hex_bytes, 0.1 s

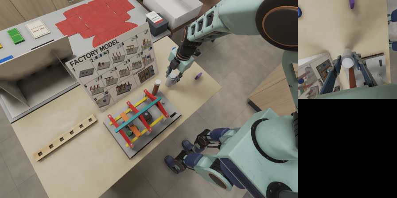R 192 639 405, 0 100 0, 64 0 -77, 42. Base. Camera 741, 10 92 39, 99 -10 0

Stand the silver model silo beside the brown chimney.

7FE8007BA7FB8017F0C29800800800
